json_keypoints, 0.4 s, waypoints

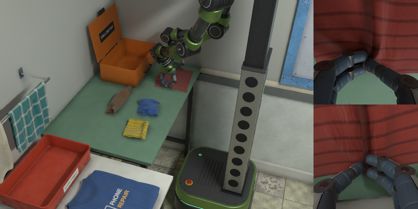R 395 -292 18, 4 -5 -100, 100 0 4, 0, tips 0 -10 146, 12 8 147, -12 8 147. L 382 -83 15, 1 0 -100, -100 -1 -1, 0, tips 0 6 142, 12 -6 144, -12 -6 144. Base. Camera -241 1843 1401, 27 -75 -60, -94 -35 1
{"right": {"points": [391.0, -286.1, 138.3, 385.2, -291.6, 18.1, 405.7, -291.5, 18.8], "thumb": [0.0, -9.7, 146.0], "index": [11.5, 8.2, 147.4], "middle": [-11.5, 7.5, 147.2]}, "left": {"points": [381.4, -82.7, 134.9, 372.4, -83.0, 14.8, 392.4, -82.8, 15.0], "thumb": [0.0, 6.5, 141.8], "index": [11.5, -6.2, 144.0], "middle": [-11.5, -5.5, 143.9]}, "base": [0.0, 0.0, 0.000]}

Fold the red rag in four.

{"right": {"points": [390.7, -286.4, 134.8, 385.5, -291.7, 14.6, 405.5, -291.6, 15.4], "thumb": [0.0, -1.5, 141.7], "index": [11.5, -1.0, 144.0], "middle": [-11.5, -1.6, 144.1]}, "left": {"points": [381.4, -83.0, 134.2, 372.3, -83.1, 14.1, 392.3, -83.0, 14.2], "thumb": [0.0, -6.5, 135.8], "index": [11.5, 4.5, 139.8], "middle": [-11.5, 4.3, 139.9]}, "base": [0.0, -0.1, 0.000]}
